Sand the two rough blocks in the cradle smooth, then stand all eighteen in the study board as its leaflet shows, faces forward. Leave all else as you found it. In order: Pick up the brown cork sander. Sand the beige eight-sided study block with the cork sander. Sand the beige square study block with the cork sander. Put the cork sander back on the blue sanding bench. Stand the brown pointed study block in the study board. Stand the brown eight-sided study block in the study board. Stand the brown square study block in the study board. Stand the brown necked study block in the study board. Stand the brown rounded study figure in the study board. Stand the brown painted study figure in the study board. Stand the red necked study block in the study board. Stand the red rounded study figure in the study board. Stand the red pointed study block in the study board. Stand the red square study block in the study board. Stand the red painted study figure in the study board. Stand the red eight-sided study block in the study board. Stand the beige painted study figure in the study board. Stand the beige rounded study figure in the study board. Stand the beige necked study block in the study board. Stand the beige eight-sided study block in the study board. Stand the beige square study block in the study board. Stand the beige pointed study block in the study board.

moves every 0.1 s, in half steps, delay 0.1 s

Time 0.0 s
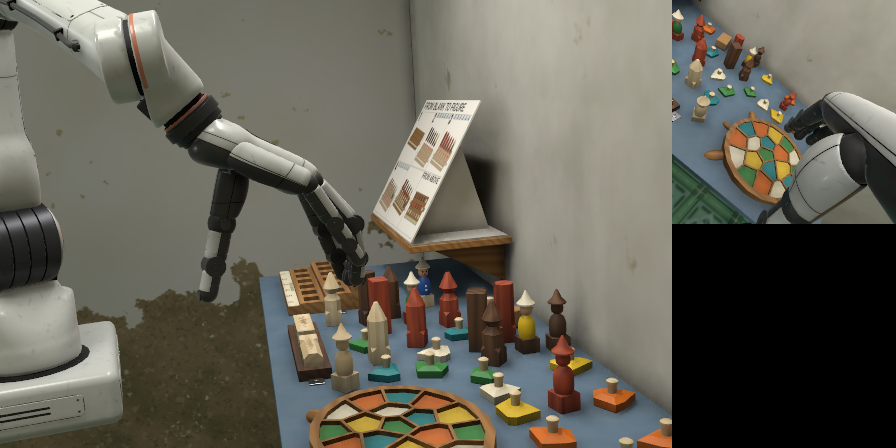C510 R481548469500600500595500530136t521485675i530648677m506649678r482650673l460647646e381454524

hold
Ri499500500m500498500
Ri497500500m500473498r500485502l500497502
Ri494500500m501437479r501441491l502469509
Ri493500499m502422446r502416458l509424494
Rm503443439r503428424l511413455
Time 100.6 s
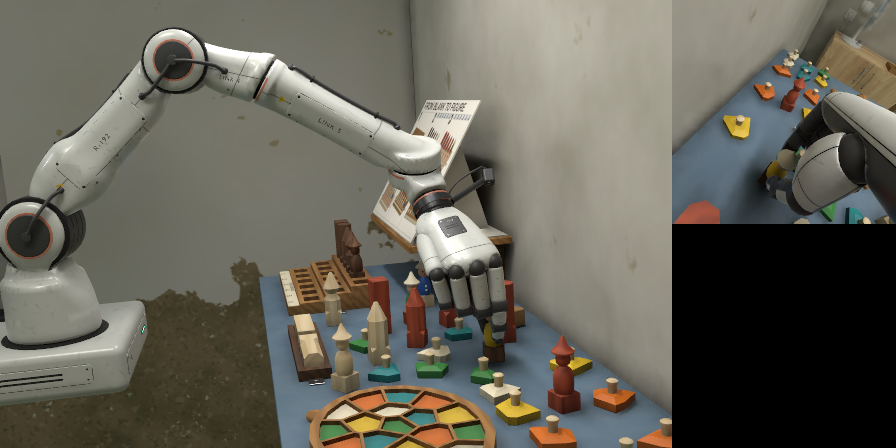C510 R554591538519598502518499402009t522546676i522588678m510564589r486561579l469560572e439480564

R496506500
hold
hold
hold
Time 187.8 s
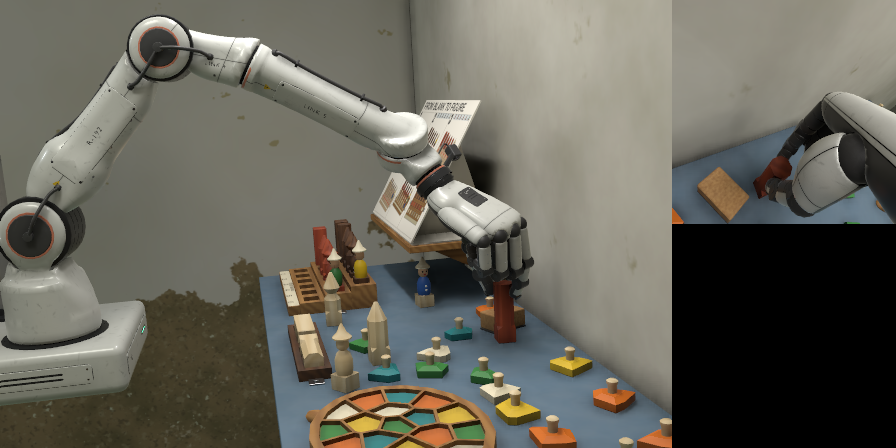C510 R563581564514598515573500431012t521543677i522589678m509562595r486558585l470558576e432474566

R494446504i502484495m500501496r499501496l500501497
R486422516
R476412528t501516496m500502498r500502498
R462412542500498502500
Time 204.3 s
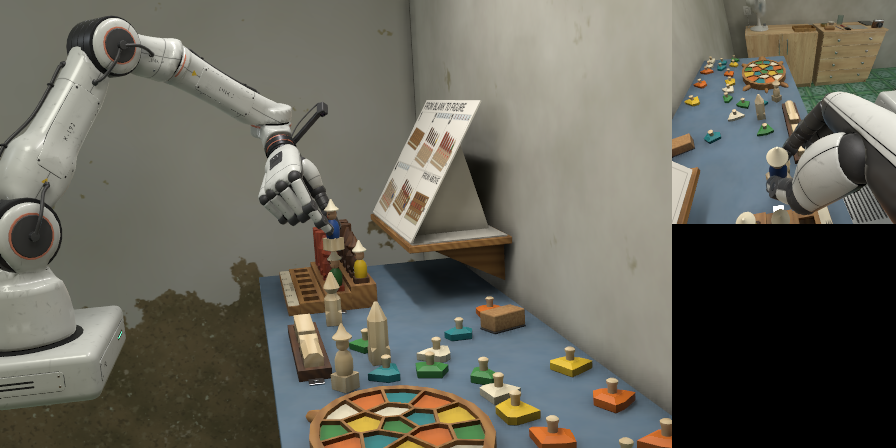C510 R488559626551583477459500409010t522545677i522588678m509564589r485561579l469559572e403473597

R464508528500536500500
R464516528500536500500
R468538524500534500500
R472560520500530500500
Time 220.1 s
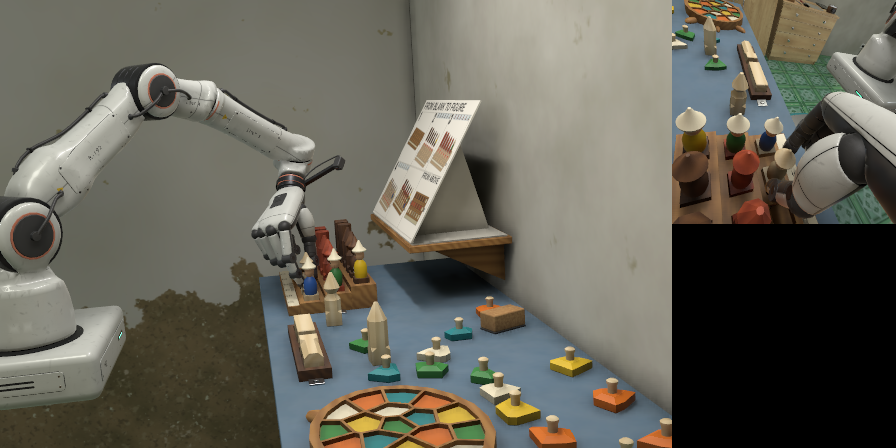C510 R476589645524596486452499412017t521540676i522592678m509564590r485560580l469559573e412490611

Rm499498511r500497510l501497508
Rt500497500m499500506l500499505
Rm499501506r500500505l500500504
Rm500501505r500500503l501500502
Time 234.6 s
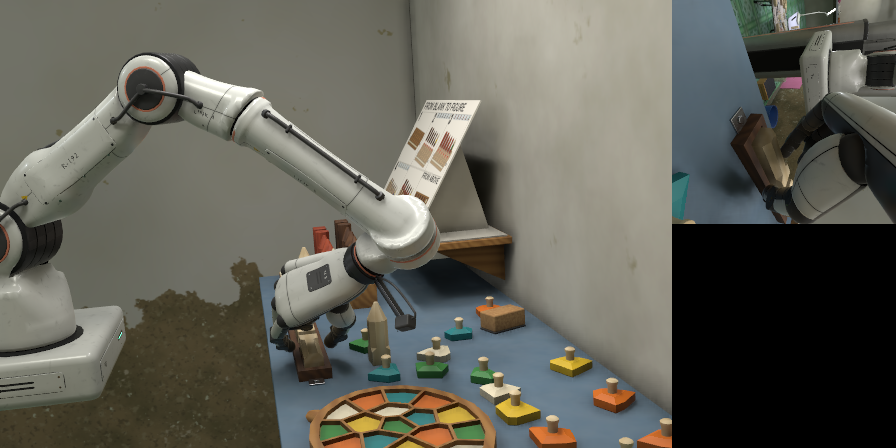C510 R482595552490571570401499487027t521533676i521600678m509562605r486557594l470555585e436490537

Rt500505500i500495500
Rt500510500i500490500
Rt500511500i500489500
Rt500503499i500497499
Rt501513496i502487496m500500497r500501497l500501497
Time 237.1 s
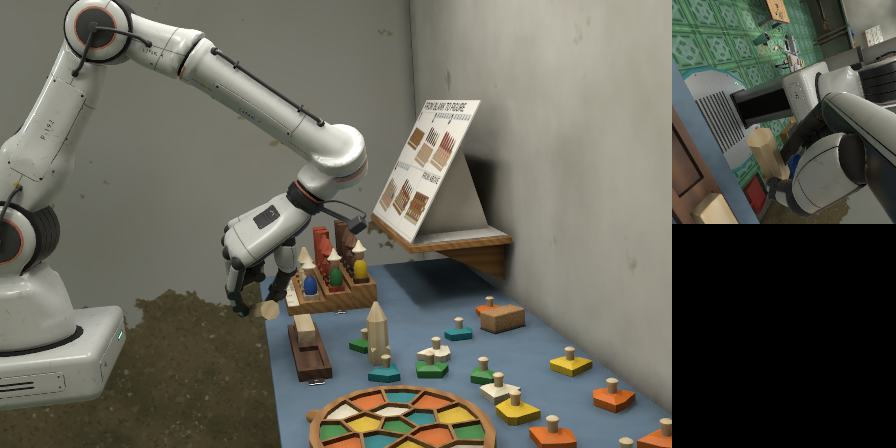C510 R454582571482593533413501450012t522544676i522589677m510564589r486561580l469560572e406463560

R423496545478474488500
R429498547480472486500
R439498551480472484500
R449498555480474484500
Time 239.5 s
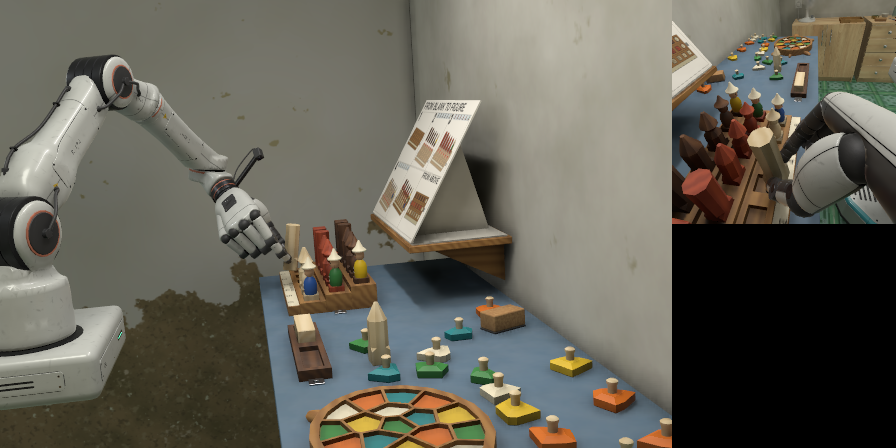C510 R467583678566575504507499400012t522544676i522589677m510564589r486561580l469560572e390488622

R510516536504486488500
R506524514504492494500
R504522498
hold
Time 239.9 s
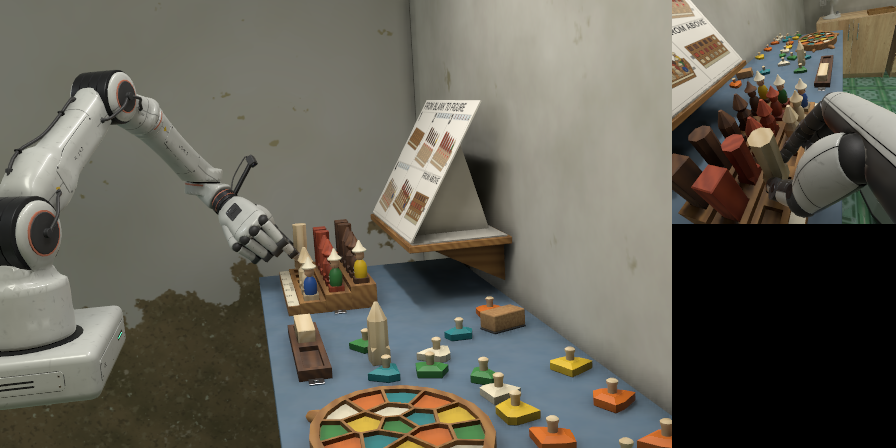C510 R469587684570570510513500401012t522544676i522589677m510564589r486561580l469560572e389492625

hold
hold
hold
hold
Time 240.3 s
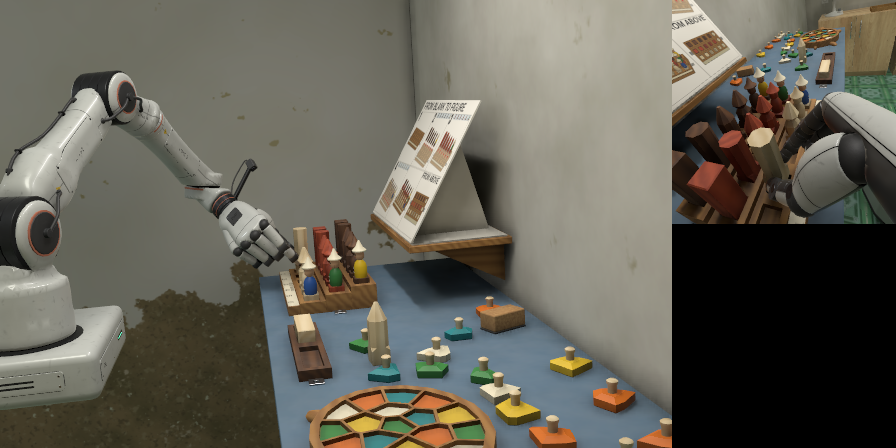C510 R469587683570570510514501401012t522544676i522589677m510564589r486561580l469560572e389491624

R500498498
R500498496
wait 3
R498502498500498498500
R496508498500498496500
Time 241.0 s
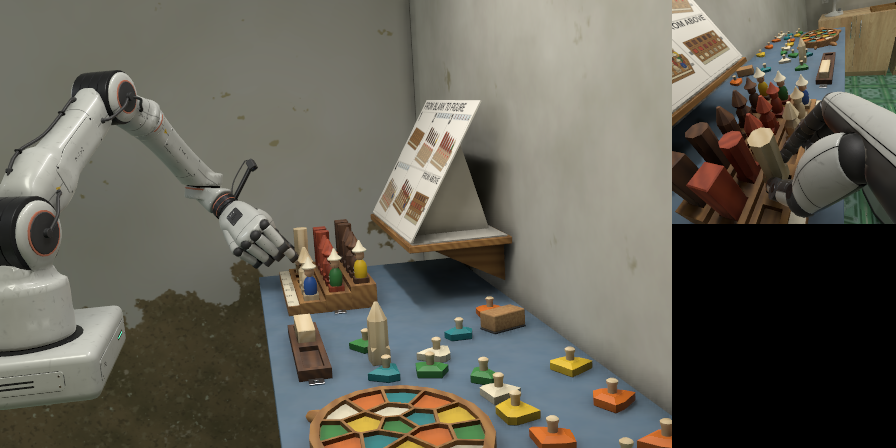C510 R469587683570570510514501401012t522544676i522589677m510564589r486561580l469560572e389491624

R496510498
R498508498500500498500
R500508498
R500510498
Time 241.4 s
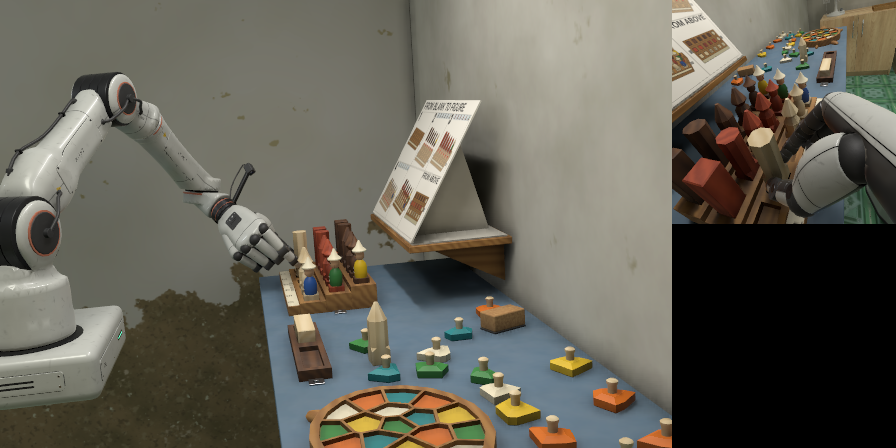C510 R469590683572569511515500401012t522544676i522589677m510564589r486561580l469560572e389492625

R500510496
R500510496
R498508498
R498504498
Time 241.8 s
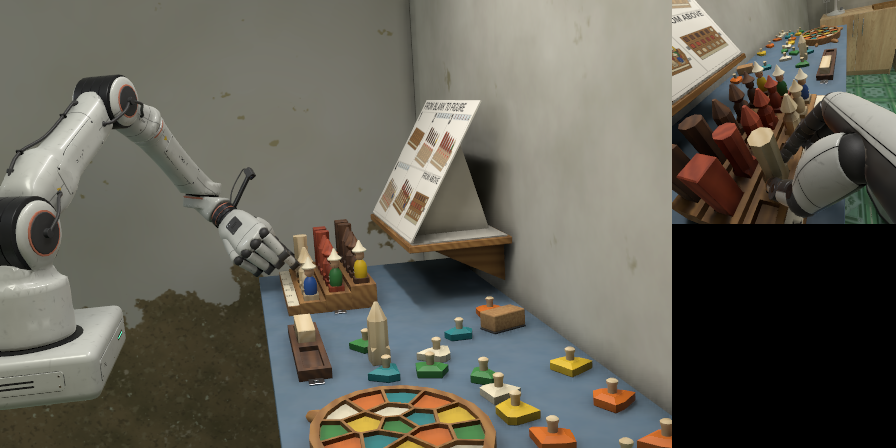C510 R469592683572569511515500401012t522544676i522589677m510564589r486561580l469560572e389493626

R500500498
R500498498
hold
hold
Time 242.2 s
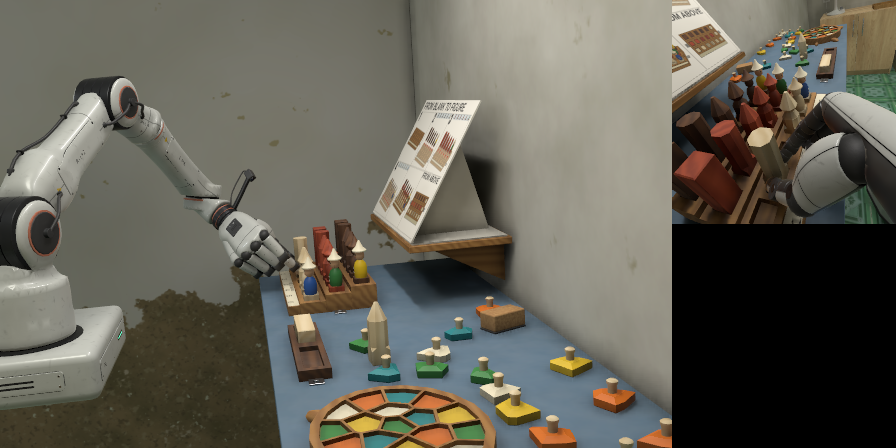C510 R469593683572569511515500401012t522544676i522589677m510564589r486561580l469560572e389494626

Rt501511497i502490497
Rt500499500i500499500
Ri500501500
Rt500498500i500501500
Rt500499500i500502500
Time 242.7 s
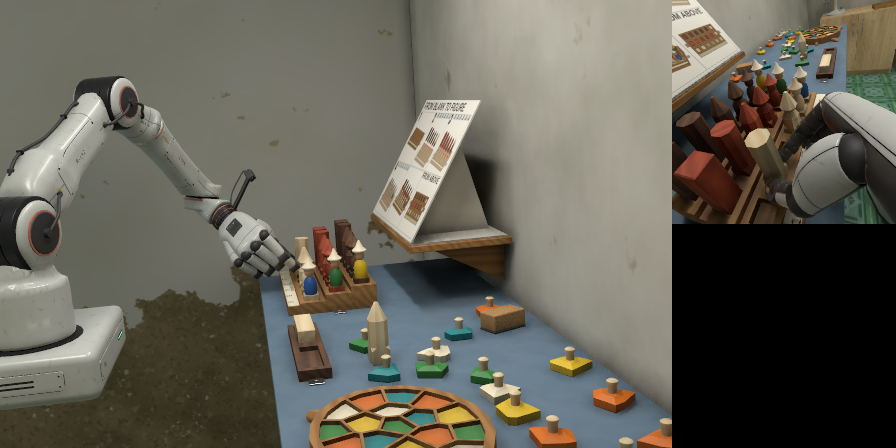C510 R469593683572569511515500401015t522541676i522591678m510564589r486561580l469560572e389494626

Rt500498500i500502500
Rt500493500i500508500m500498506r500499502l501498504
Ri500507500m500499506r500497509l500498504
Rm499497511r500499507l501497508
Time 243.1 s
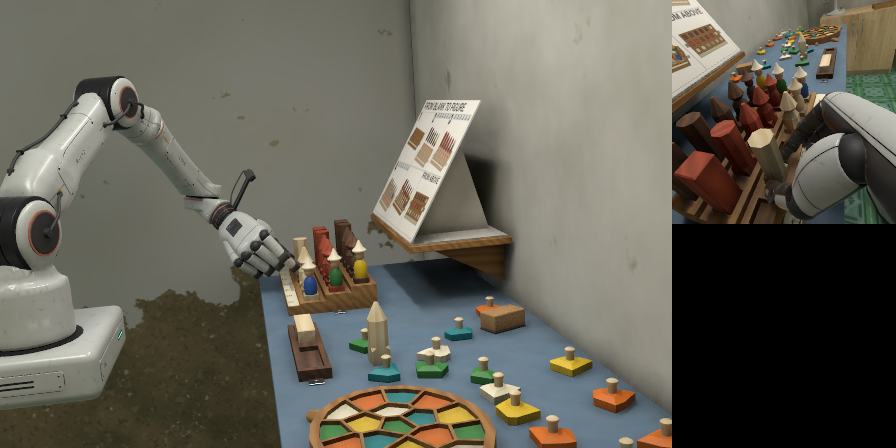C510 R469593683572569511515500401024t521535676i522598678m510563594r486558585l469558576e389494626

Rm499499510r500499504l500499505
R500486498t500499500m499500508r500500503l501500505
R500460498m500500503r500500503l500500502
R500430498m500500503r500500503l501500502
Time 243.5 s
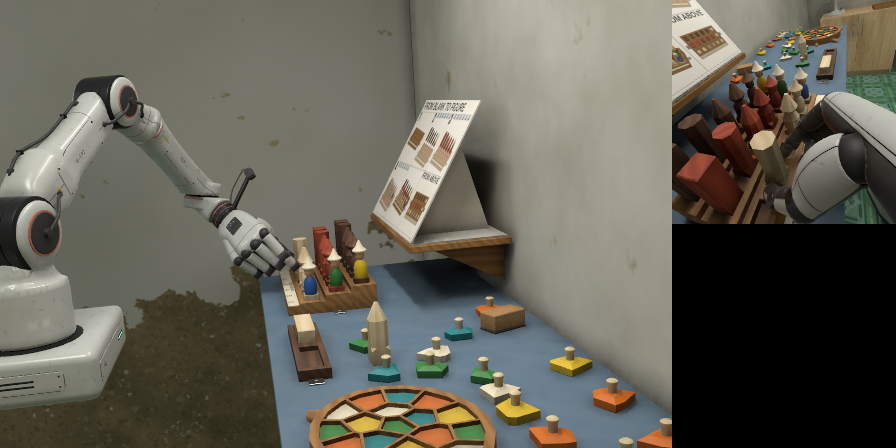C510 R469589683572569511515500401025t521534676i522600678m509562603r486558589l469557581e389492625

R498408498i499500500r500500503l500500502
R500402488498500504500r500500503
R506408474494498510500m500501501l501499502
R509426456490496518500r500499502l501499501
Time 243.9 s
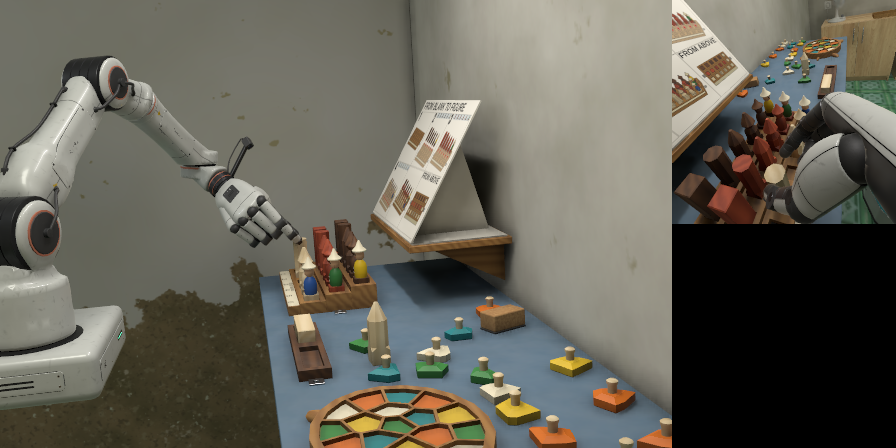C510 R469567680567573510517499401026t521534676i521600678m509561605r486558593l469556584e387481617

R511450442488496526500l501499501
R509472434486494532500
R505484434488492534500
R499490434490492534500
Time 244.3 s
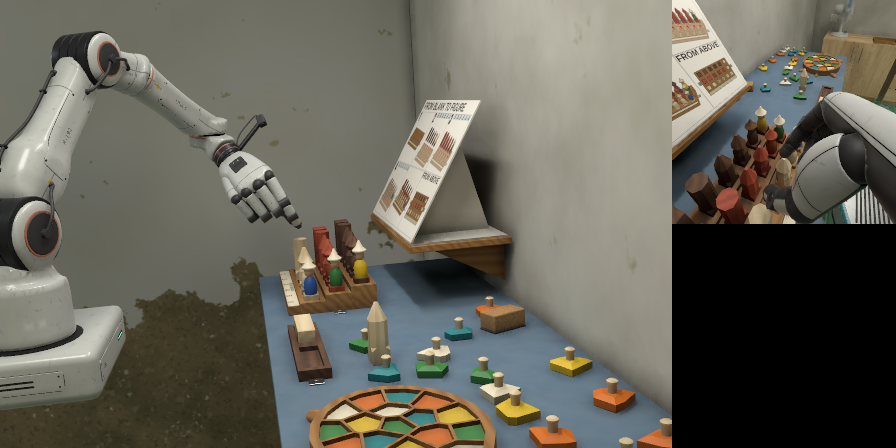C510 R470562667549587507522495403026t521534676i521600678m509562605r486557594l470555584e389472605

R495494436492490534500
R493496438496490534500
R491496440498490534500
R487496442500488534500
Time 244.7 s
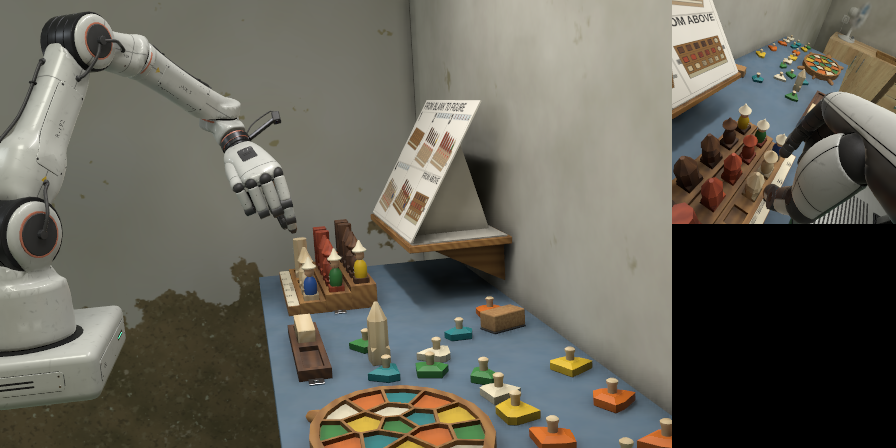C510 R467562654525597507531499405026t521534676i521600678m509562605r486557594l470555584e389466594

R485496446502486534500
R485496448506488532500
R485496452508488532500
R483498454510486532500
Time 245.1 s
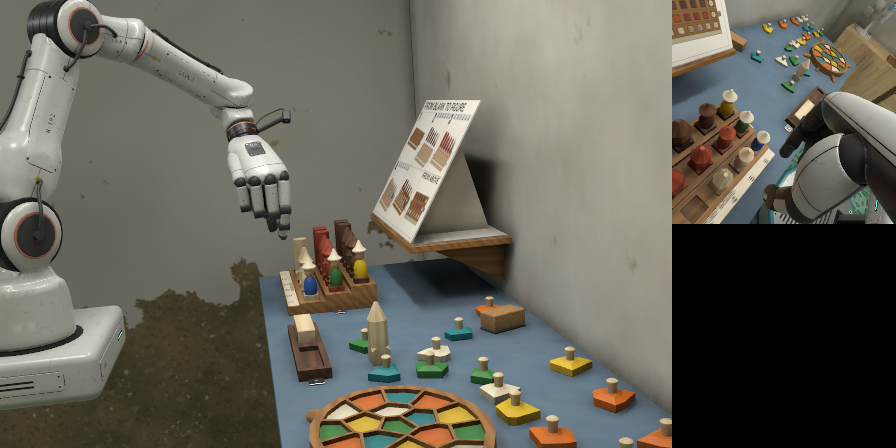C510 R463562643499599513540512409026t521534676i521600678m509562605r486557594l470555584e388461584

R483498456514486530500
R486498458518486528500
R488500458520484526500
R492500460522484524500
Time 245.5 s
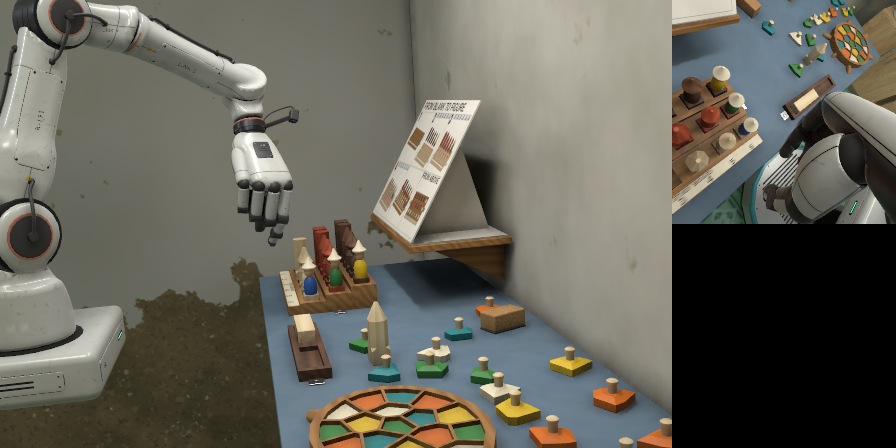C510 R459562635475594524545533417026t521534676i521600678m509562605r486557594l470555584e386458574

R494500464524484522500
R496500464526484518500
R498502464526484512500
R500500466528482506500
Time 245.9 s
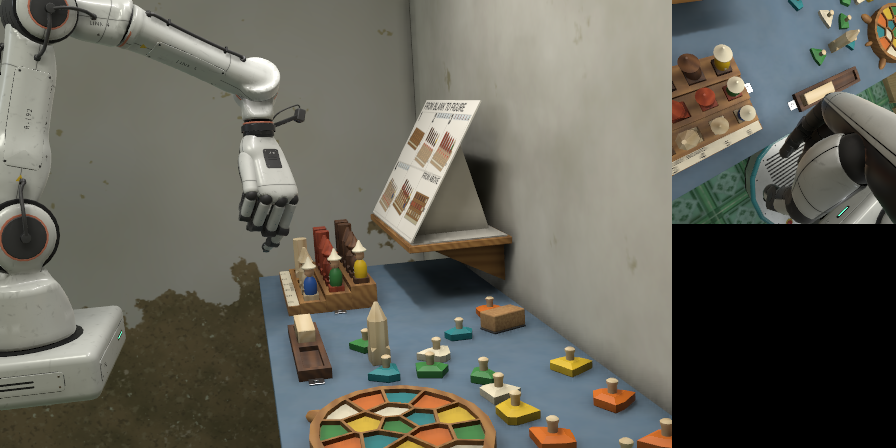C510 R457563628459583537549555432026t521534676i521600678m509562605r486557594l470555584e383456567

R502500468530480502500
R506500468530482498500
R508500470530482494500
R508500470530482490500
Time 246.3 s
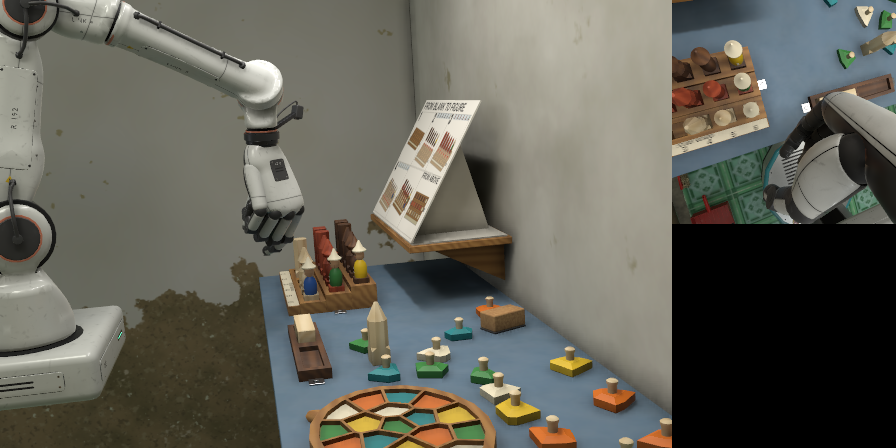C510 R458562622452572550559569458026t521534676i521600678m509562605r486557594l470555584e379455561

R508500470530484488500
R510500470528484486500
R510500472528484484500
R512500470528484484500
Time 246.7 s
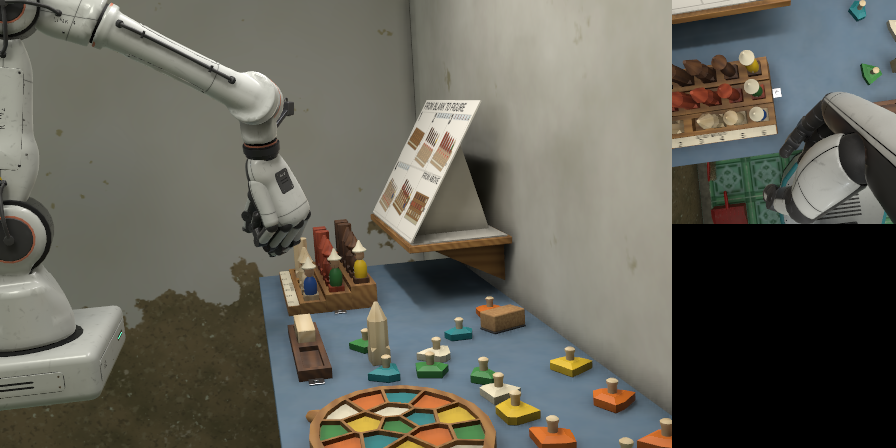C510 R460562617451566558569569480026t521534676i521600678m509562605r486557594l470555584e375454557

R514502466528484482500
R516502462526486480500
R520500458522486476500
R521500452518486474500
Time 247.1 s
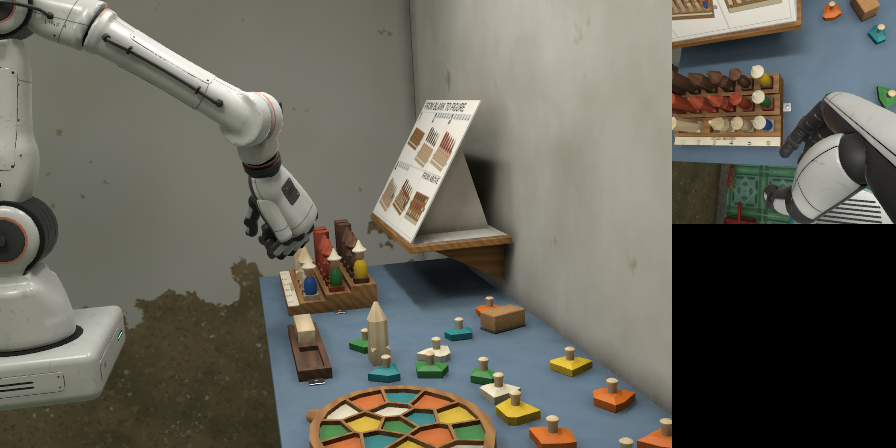C510 R464562610453561564580559502026t521534676i521600678m509562605r486557594l470555584e376454556

R523500446514488470500
R525500440510492466500
R525502434506494464500
R525506430502494466500
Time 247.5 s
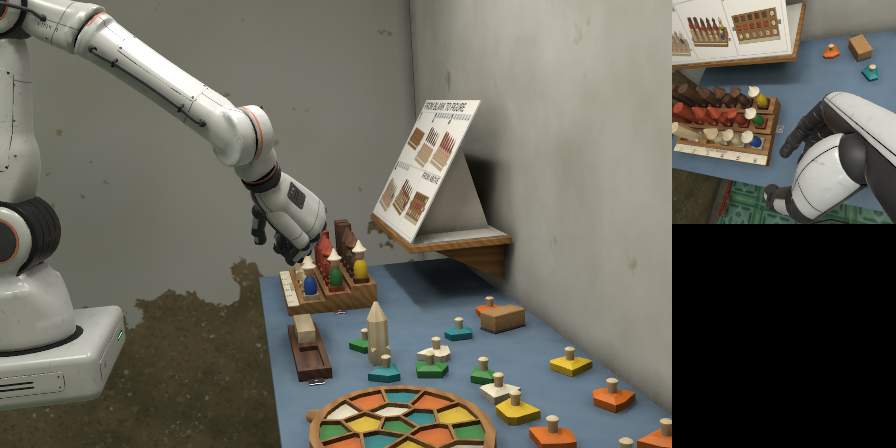C510 R470563597464566566592537513026t521534676i521600678m509562605r486557594l470555584e376454554

R527510426498496464500
R525520422494498464500
R521530418490500466500
R517546422488500470500
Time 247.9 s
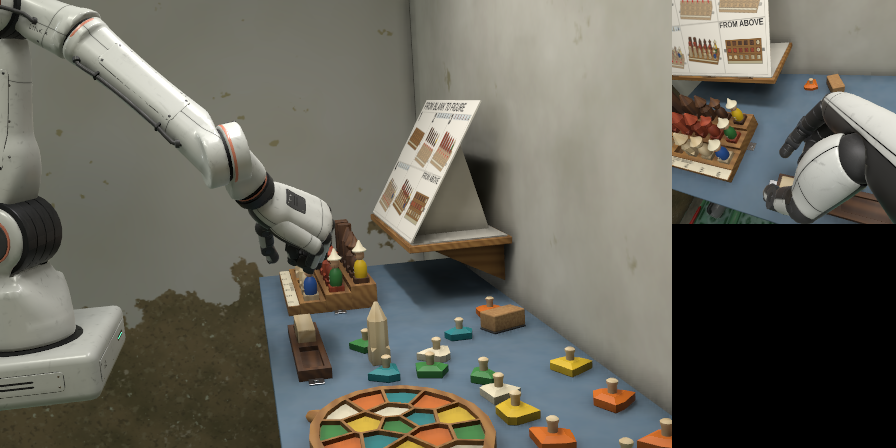C510 R477567579482576562598512514026t521534676i521600678m509562605r486557594l470555584e378454552

R513564432488502476500
R507568454490502486500
R502560476494500492500
R498540494496500498500
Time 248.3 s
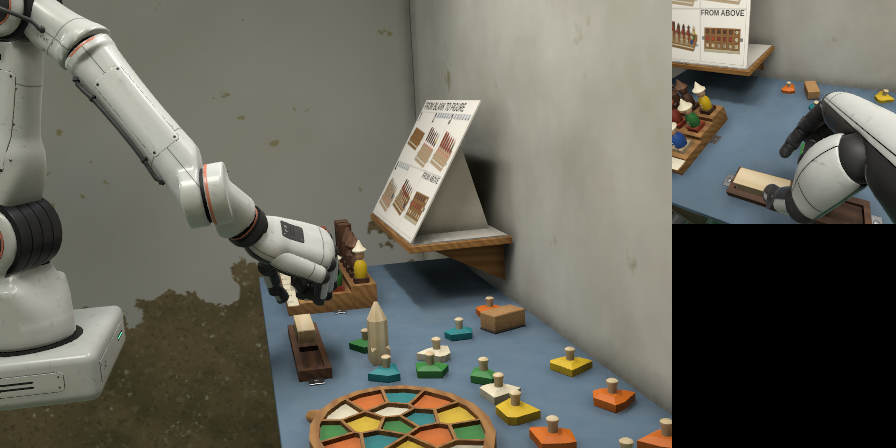C510 R480581568492581558599500514026t521534676i521600678m509562605r486557594l470555584e387456547

R498518500
hold
hold
hold
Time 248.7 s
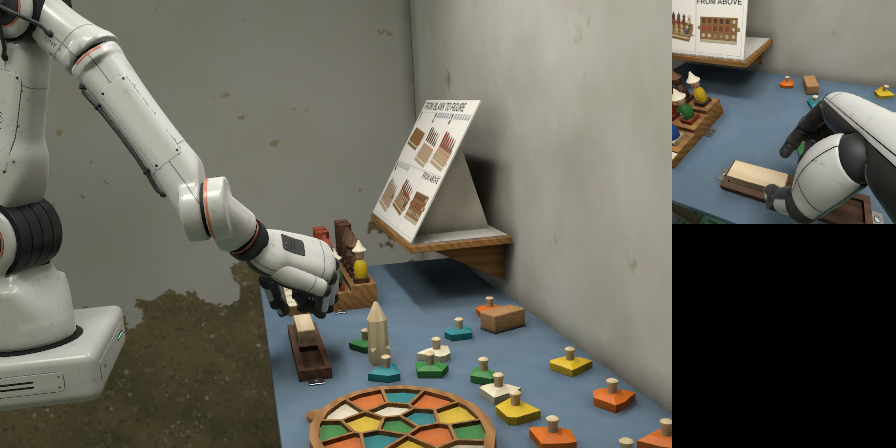C510 R480583568492582557599500513026t521534676i521600678m509562605r486557594l470555584e388456547

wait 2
R498500502
hold
R498500502
hold
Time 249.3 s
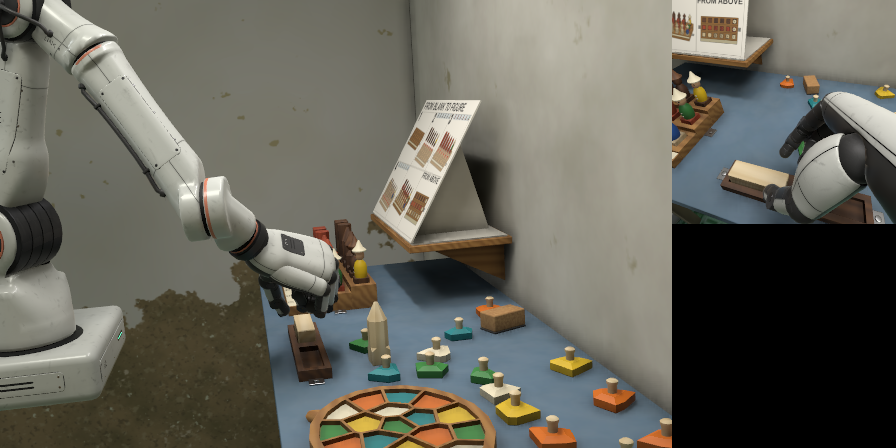C510 R480584568492582557599500513026t521534676i521600678m509562605r486557594l470555584e388456547

hold
R500520496
R502542494
R502548496
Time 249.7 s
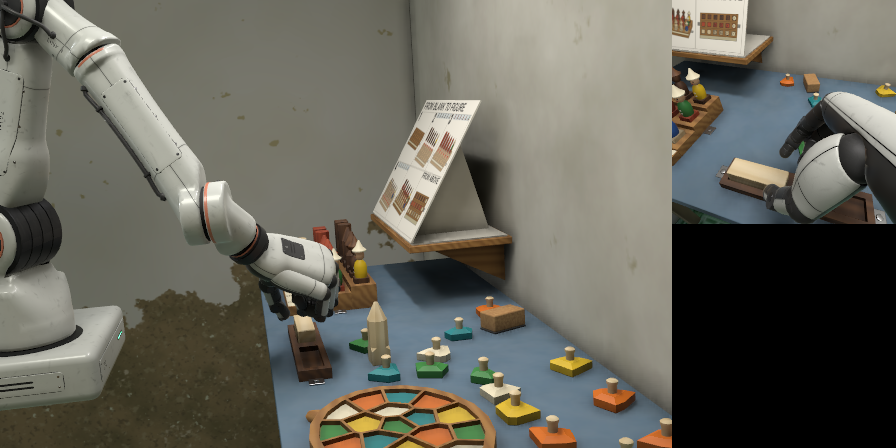C510 R480588568492582557599500514026t521534676i521600678m509562605r486557594l470555584e392458545

R500540498
R498522500500500498500
hold
hold
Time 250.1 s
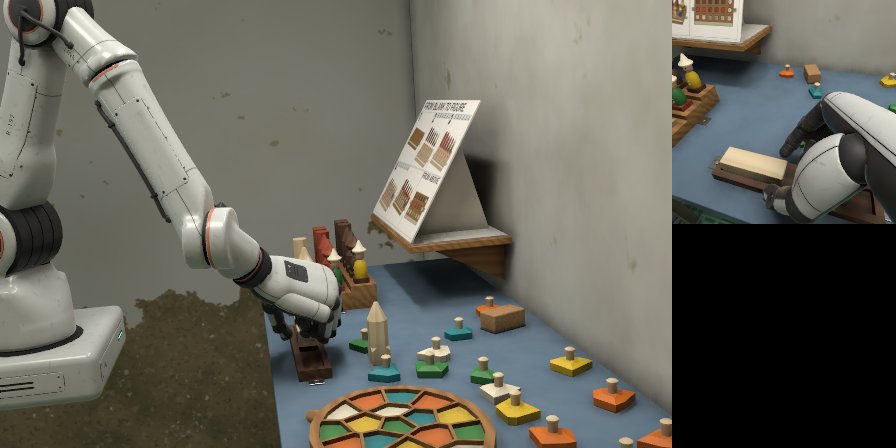C510 R480594568492582557599500514026t521534676i521600678m509562605r486557594l470555584e397460543

Rt500502500i500498500
Rt500507500i500492500
Rt500511500i500489500
Rt500499500i500499500
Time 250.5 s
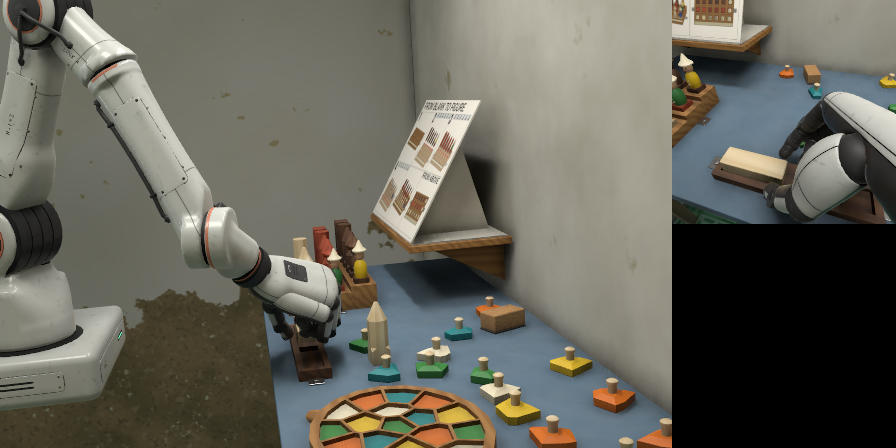C510 R480594568492582557599500514014t521541676i521592678m509562605r486557594l470555584e397460543

Rt500508498i501492498m500500498r500500498l500500499
Rt502520494i503479493m500500495r500500496l501500496
Rt503535489i505467488r500500496
Rt503533489i505468488m500500495r500500496l501501496
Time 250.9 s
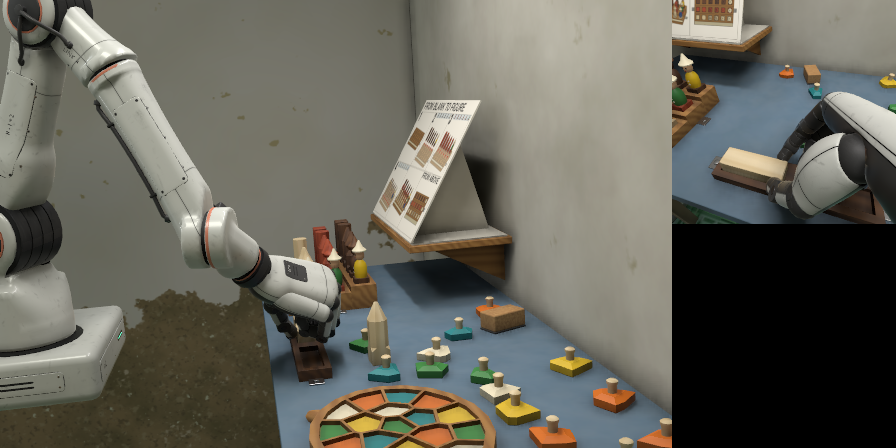C510 R480594568492582557599500514010t521544675i522589677m509562601r486557590l470556581e397460543

Rm500500496r500500496l501501496
Rm500500496r500501496
Rm500500496r500501496l500501497
Ri505470488m500500496r500501496l500501497
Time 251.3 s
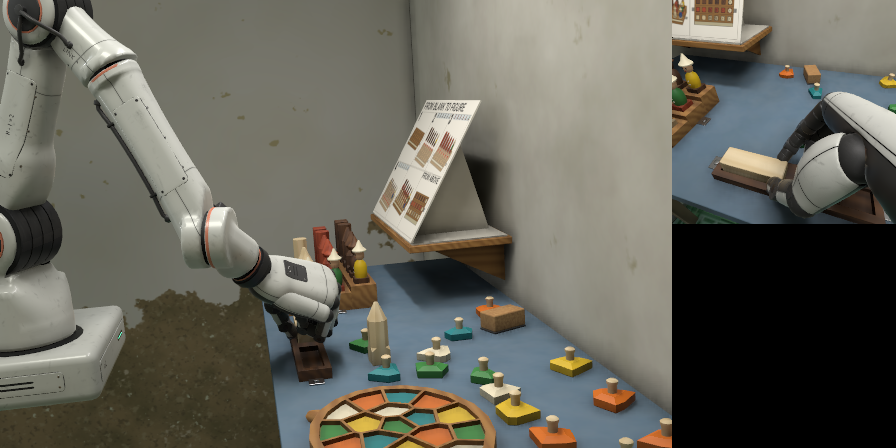C510 R480594568492582557599500514010t521544676i522589677m509562596r486558586l470557577e397460543

Rt503531489i505471489m500500496r500501496l500501497
R500496500t503529490i505472490m500500496r500501496l500501497
R500474500m500500496
R498448502t503528490i505473490m500501497r499502498l500501498
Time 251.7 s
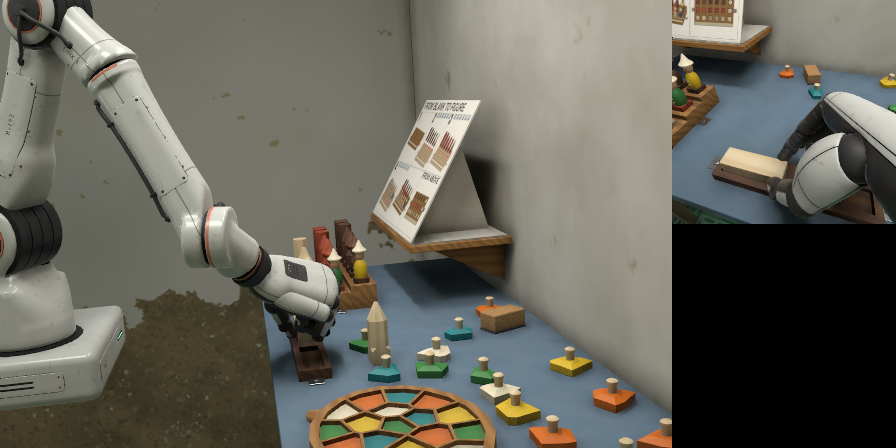C510 R480590568492582557599500514010t521544676i522589677m510562591r486559581l469558573e395459544

R488424516494494498500m500502498l500501499
R480414536488488498500t503527491r499502499
R473422556482480496500r500502499
R465438572478476496500
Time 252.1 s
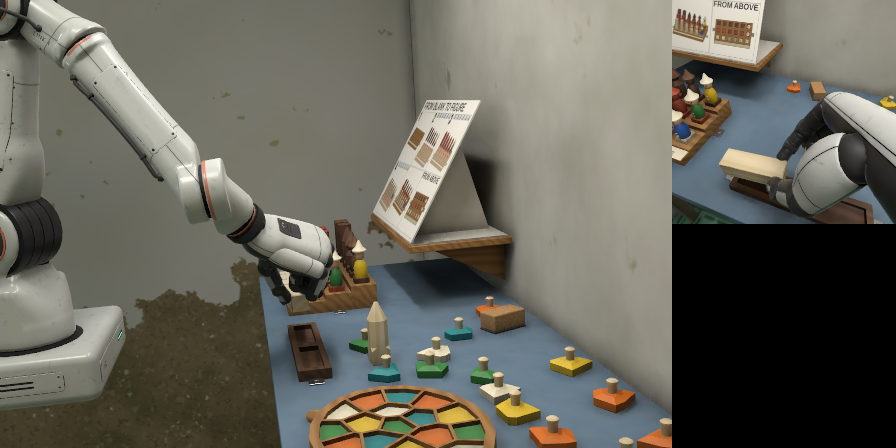C510 R475574576489588546597499524011t521544676i523589677m510564589r486561580l469559572e376454552

R459456578476474494500
R459468576476472492500
R459476578478472490500
R459482578480474490500
